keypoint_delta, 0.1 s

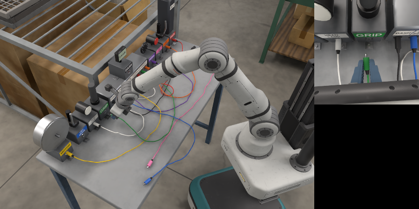R -195 1060 882, -38 90 19, 45 0 90, 12. Base. Camera 1956, 0 75 67, 100 0 0

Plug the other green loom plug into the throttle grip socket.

R486514509507499515498499493 B500500500
